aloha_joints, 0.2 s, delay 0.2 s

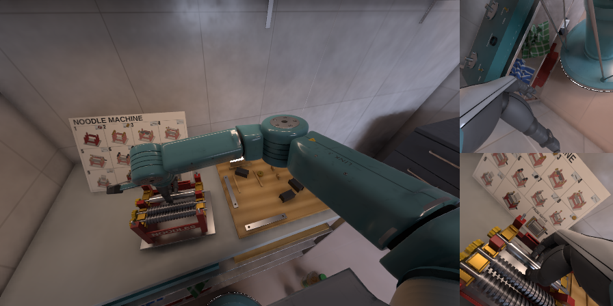R joints 89 0 -93 89 57 -89 97, 457 77 920, -21 4 -98, 97 -11 -21, 22, tips 15 29 123, 21 67 125, 4 65 124. L joints -55 20 0 110 0 -35 1, 25 336 610, -38 27 -89, -88 21 43, 96, tips 15 12 123, 21 -106 124, 4 -106 125. Torso joints 300. Base. Head -17 43. Camera 149 -25 1361, 69 -22 -69, -30 -95 0
[-0.955, 0.354, -0.006, 1.915, -0.005, -0.613, 0.014, 1.00, 0.015, 0.012, 0.123, 0.021, -0.106, 0.124, 0.004, -0.106, 0.125, 1.547, -0.004, -1.621, 1.552, 0.987, -1.558, 1.697, 0.23, 0.015, 0.029, 0.123, 0.021, 0.067, 0.125, 0.004, 0.065, 0.124, 0.300, 0.000, 0.000, 0.000, -0.302, 0.759]

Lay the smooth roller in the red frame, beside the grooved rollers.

[-0.956, 0.354, -0.006, 1.916, -0.006, -0.613, 0.015, 1.00, 0.015, 0.012, 0.123, 0.021, -0.106, 0.124, 0.004, -0.106, 0.125, 1.591, 0.018, -1.581, 1.565, 1.034, -1.584, 1.664, 0.43, 0.015, 0.016, 0.124, 0.021, 0.070, 0.125, 0.004, 0.076, 0.125, 0.300, 0.000, 0.000, 0.000, -0.302, 0.759]
